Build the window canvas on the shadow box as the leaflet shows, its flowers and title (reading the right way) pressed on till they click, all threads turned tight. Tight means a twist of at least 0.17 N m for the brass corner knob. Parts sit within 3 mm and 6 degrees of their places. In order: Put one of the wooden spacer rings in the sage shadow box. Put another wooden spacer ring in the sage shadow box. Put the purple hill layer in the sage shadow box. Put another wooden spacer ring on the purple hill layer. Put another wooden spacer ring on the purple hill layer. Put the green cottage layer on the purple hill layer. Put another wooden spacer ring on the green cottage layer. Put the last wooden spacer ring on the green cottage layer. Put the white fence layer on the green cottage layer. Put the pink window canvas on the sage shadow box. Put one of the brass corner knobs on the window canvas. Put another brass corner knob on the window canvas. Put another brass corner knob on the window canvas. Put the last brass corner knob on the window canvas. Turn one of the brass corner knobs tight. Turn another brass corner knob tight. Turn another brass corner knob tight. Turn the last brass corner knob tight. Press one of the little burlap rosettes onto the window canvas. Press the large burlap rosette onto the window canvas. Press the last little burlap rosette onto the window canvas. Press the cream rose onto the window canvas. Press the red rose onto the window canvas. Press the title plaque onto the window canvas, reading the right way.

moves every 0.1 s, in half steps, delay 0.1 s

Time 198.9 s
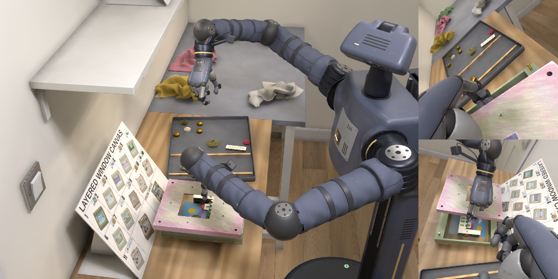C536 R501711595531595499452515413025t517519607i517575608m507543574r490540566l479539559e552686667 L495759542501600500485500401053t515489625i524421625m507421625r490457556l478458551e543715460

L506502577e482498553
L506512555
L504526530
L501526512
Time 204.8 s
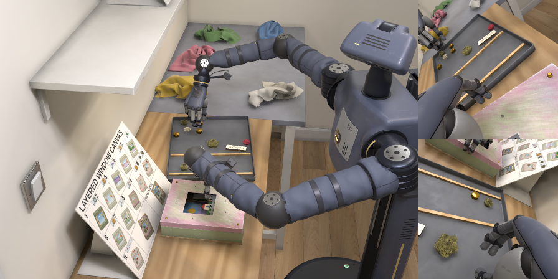C536 R489772652505600501459503409025t516527623i524568625m506568624r490540565l479539559e569706679 L497773559503600499486499401077t515499624i524408626m506407625r490460566l479461559e539721475

R491546541502496506500i500501500 L505454464496488496500
R497522520502498504500 L510446441494478494500
L514440419491470489500e520454423
L517436409491468487500e524448422
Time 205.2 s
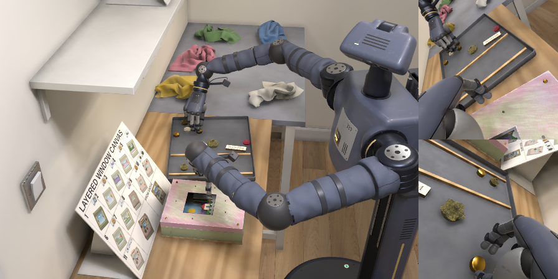C536 R486783662500600500461500408032t515524624i524570626m506570625r490540566l479539560e566710677 L498764552505600497496497400077t515499624i524408626m506407625r490460566l479461560e540716468

R500498500e498494500 L515434409491468487500
L515436409491468485500
L515436409493468485500
L515438407493468485500
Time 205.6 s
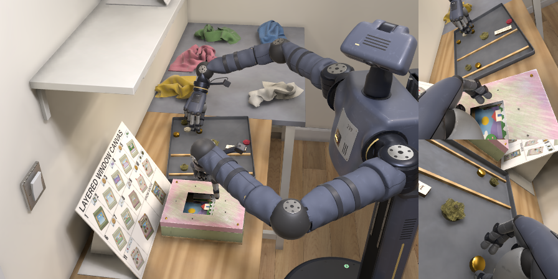C536 R486783662500600501461500408032t515524624i524570626m506570625r490540566l479539560e566709677 L501750532516599493519490402077t515499624i524408626m506407625r490460566l479461560e546706451

L515436407493468485500
L515436407495468486500e544462447
L515436407495466484500e546460451
L515436407497466484500
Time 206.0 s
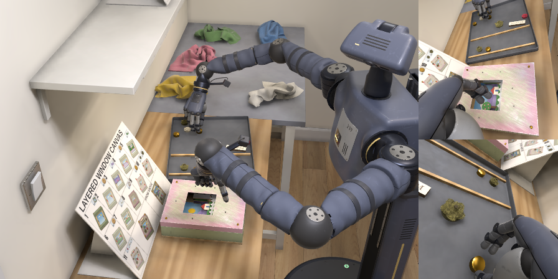C536 R486783662500600501461500408032t515524624i524570626m506570625r490540566l479539560e566709677 L505736512527596494540483410077t515499624i524408626m506407625r490460566l479461560e555698438

L515438407497468484500
L513438409497470484500
L512442415499472486500
L511454433501476490500
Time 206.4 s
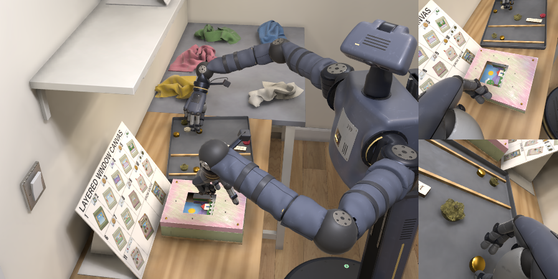C536 R486783662500600501461500408032t515524624i524570626m506570625r490540566l479539560e566709677 L508723493539592500559476423077t515499624i524408626m506407625r490460566l479461560e565693429

L508468452501484492500
L504482476498492494500
hold
hold
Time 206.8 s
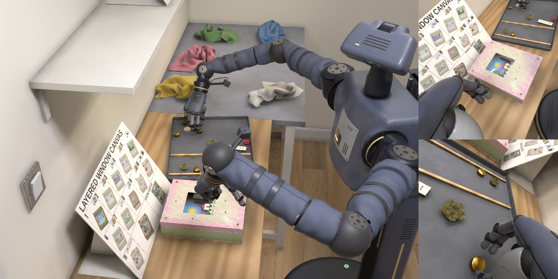C536 R486783662500600501461501408032t515524624i524570626m506570625r490540566l479539560e566709677 L510715482544590506567472431077t515499624i524408626m506407625r490460566l479461560e570691426

hold
R502502502
R502506502498502500500
R502514502
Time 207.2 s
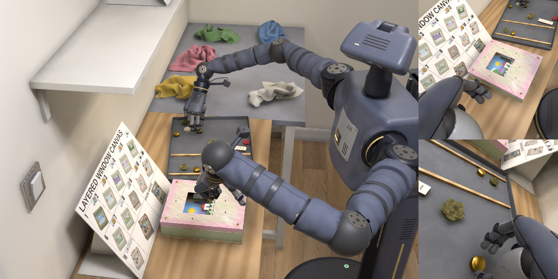C536 R486783662500600501461501408032t515524624i524570626m506570625r490540566l479539560e566709677 L510715482544590505567471431077t515499624i524408626m506407625r490460566l479461560e569691426

R500520502500500500500 L500500500
R500518502
R500512500
R500506498
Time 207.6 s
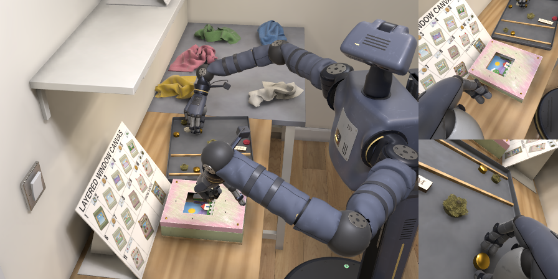C536 R487786662500600500460500408032t515524624i524570626m506570625r490540566l479539560e565710677 L510715482544590505566471431077t515499624i524408626m506407625r490460566l479461560e569691426

hold
hold
Rt500504500i500495500m500496500
Rt500505500i500494500m500495500
Rt500505500i500494500
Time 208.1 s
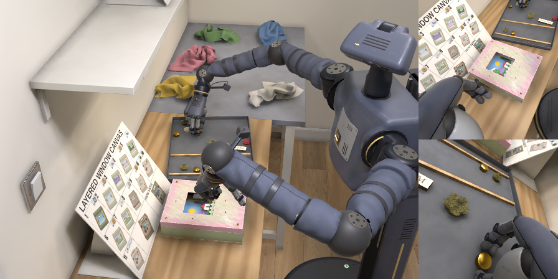C536 R487787662500600500460500408030t515524624i524569626m506569625r490540566l479539560e565711677 L510715482544590505566471431077t515499624i524408626m506407625r490460566l479461560e569691426

Rt500504500i500495500m500495500
Rt500504500
Rt500504499i500497499m500499499r500500499l500500499
Rt501508497i499496498m500498498r500500497l500500497
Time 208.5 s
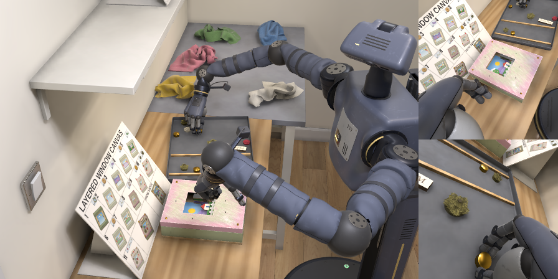C536 R486787662500600500460500408020t515528625i524564626m506564625r490540566l479539560e565711677 L510715482544590505566471431077t515499624i524408626m506407625r490460566l479461560e569691426

Rt501512496i499494498m500496498l501500497
Rr500500497
Rt501511497i499493498m500495498r500500497l501501497
Rm500494498r500500497
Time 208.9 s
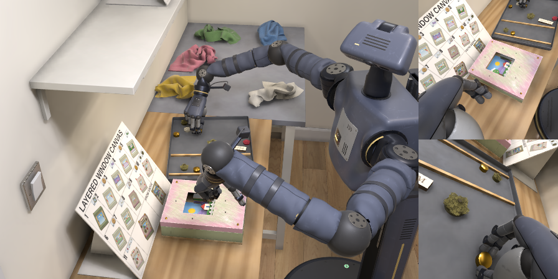C536 R487787662500600500460500408018t515530624i524563625m506564625r490540563l479539557e565711677 L510715482544590505566471431077t515499624i524408626m506407625r490460566l479461560e569691426

Rt501511497i499492498r500500497
Rt501512497r500500497l500500498
R500496500l500500498
R500484500i498493498r500501497l500500498
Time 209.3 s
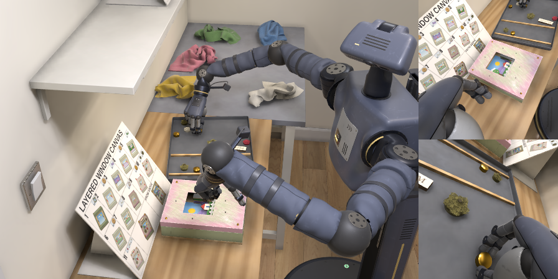C536 R487787662500600500460500408018t515530624i524562625m506563625r490540560l479540554e565711677 L510715482544590505566471431077t515499624i524408626m506407625r490460566l479461560e569691426

R500470500t502513497l500501498
R502450498
R500436494r499501499
R496440472
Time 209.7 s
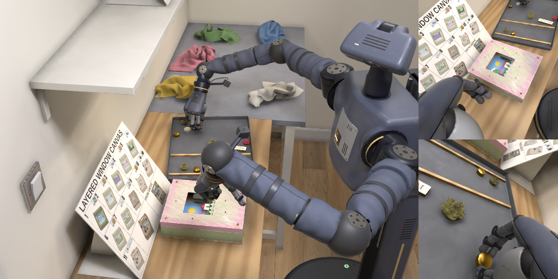C536 R487781662500600500460500408018t515530624i524563625m506563625r490541557l479541551e567709678 L510715482544590505566471431077t515499624i524408626m506407625r490460566l479461560e569691426

R492456443
R485474411r500502499l500501500e488490495
R480486386e475492488
R479490374e469494484
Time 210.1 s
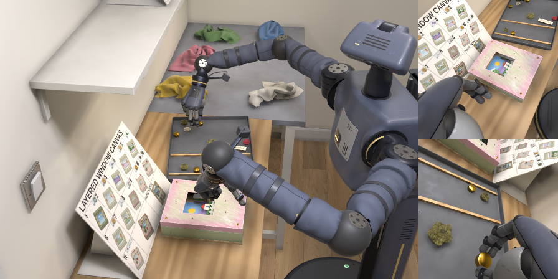C536 R485772651500600500460500408018t515530624i524563626m506563625r490542556l478541551e567706678 L510715482544590505566471431077t515499624i524408626m506407625r490460566l479461560e569690426

R482492368e458498477
R482490366e454492473
R480490368
R480490368
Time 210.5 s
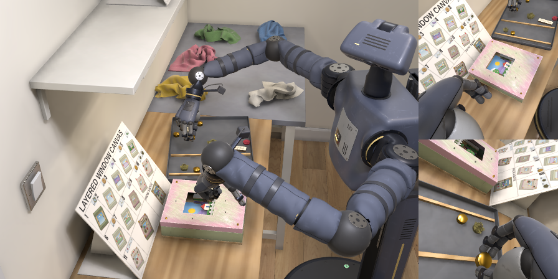C536 R480770623500600500461500408018t515530624i524563626m506563625r490543556l478542551e559705673 L510715482544590505566471431077t515499624i524408626m506407625r490460566l479461560e569690426

R480490366
R480490366e434492441
R480490368e433486433
R480492368e433488425
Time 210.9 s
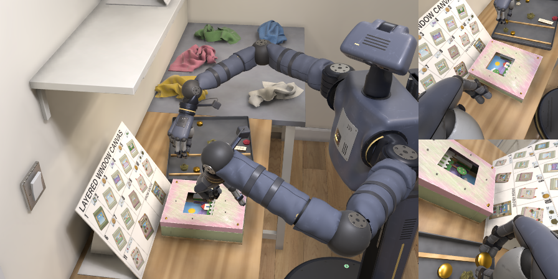C536 R475768595500600500460500408018t515530624i524563626m506563625r490543556l478542551e545704663 L510715482544590505566471431077t515499624i524408626m506407625r490460566l479461560e569690426

R480492368e440490419
R480490368e442492411
R480490368e449492406
R482490366e452496396
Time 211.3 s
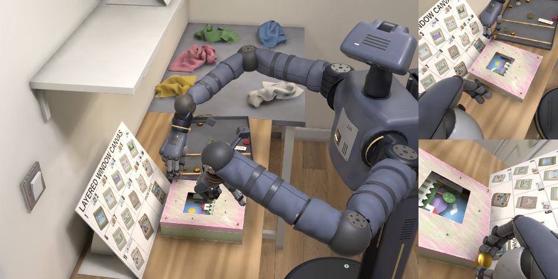C536 R471766567500600500461500408018t515530624i524563626m506563625r490543556l478542551e532701645 L510715482544590505566471431077t515499624i524408626m506407625r490460566l479461560e569690426

R482490368e458496389
R482492370e468500387
R481492380e476506388
R485492403e487504407 Le504494498
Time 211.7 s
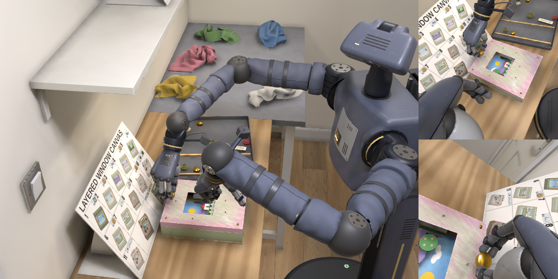C536 R466764539500600500461501408018t515530624i524563626m506563625r490543556l478542551e523701622 L510715482544590505566471431077t515499624i524408626m506407625r490460566l479461560e569691426

R491496433
R494496467
hold
hold
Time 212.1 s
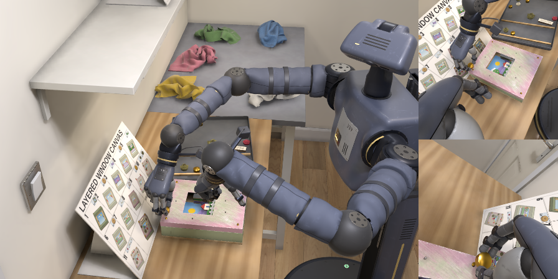C536 R464763523500600500461501408018t515530624i524563626m506563625r490543556l478542551e521702606 L510715482544590506566471431077t515499624i524408626m506407625r490460566l479461560e570690426

hold
hold
hold
hold
R502498500
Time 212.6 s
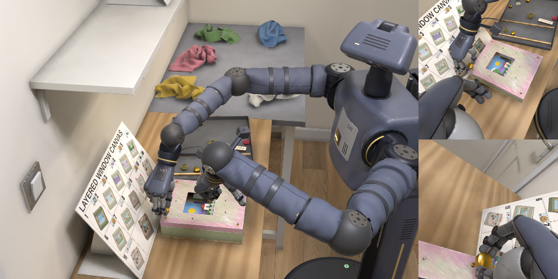C536 R464763523500600500460500408018t515530624i524563626m506563625r490543556l478542551e521702607 L510715482544590505566471431077t515499624i524408626m506407625r490460566l479461560e570690426

hold
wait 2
R500508500
R500518502
R502522500t501513496m500496499
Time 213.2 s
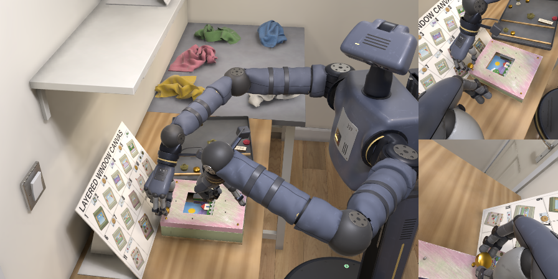C536 R464764523500600500460500408018t515530624i524563626m506563625r490543556l478542551e521702607 L510715482544590505566471431077t515499624i524408626m506407625r490460566l479461560e570690426

R502522500
R502518500
R500512500
R500508500
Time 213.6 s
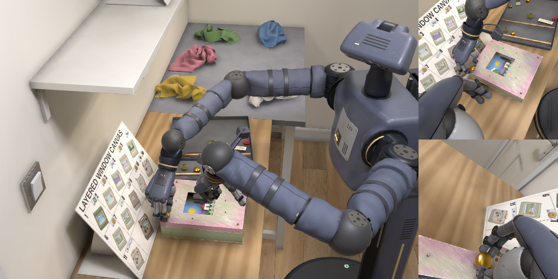C536 R464769523500600500460500408018t515531624i524563626m506564625r490543556l478542551e521705607 L510715482544590505566471431077t515499624i524408626m506407625r490460566l479461560e570690426

R500506500
R500504502500504500500
R498500502500508500500
R500498500500510500500
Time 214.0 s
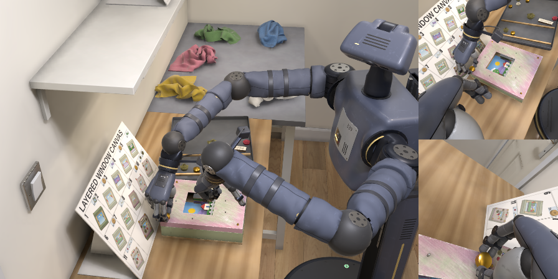C536 R464770523500600500459500409018t515531624i524563626m506564625r490543556l478542551e521705606 L510715482544590505566471431077t515499624i524408626m506407625r490460566l479461560e570690426

R500498498500510500500
R502500498500510500500
R504500500500508500500
R502500502500508500500
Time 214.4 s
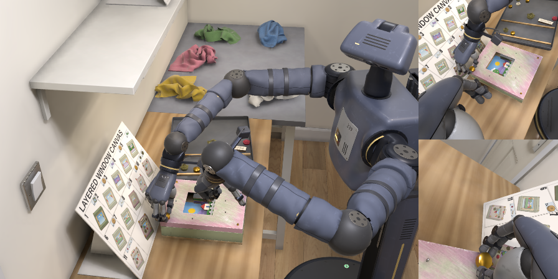C536 R464770523500600500452500412018t514531624i524563626m507564625r490543556l478542551e521704607 L510715482544590505566471431077t515499624i524408626m506407625r490460566l479461560e570690426

R502500502500510500500t504512497m499494498e500484500 Le500502500
R500500502500510500500
R500500500500510500500
hold
